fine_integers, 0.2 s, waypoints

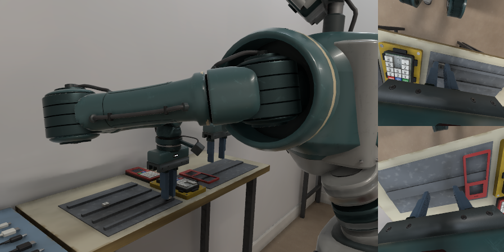R 424 -195 59, 0 0 -100, 0 100 0, 55. L 372 98 29, 0 0 -100, 0 100 0, 14. Base. Camera -149 642 341, 63 -76 -17, -76 -65 2
42440,-19469,5872,-76,31404,40,5519,37217,9783,2930,-59,-31408,28,1417,0,0,0

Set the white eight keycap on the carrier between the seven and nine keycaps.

42437,-19478,5870,-75,31391,75,5519,37523,8112,5030,49,-31432,-7,1009,-54,-23,-3
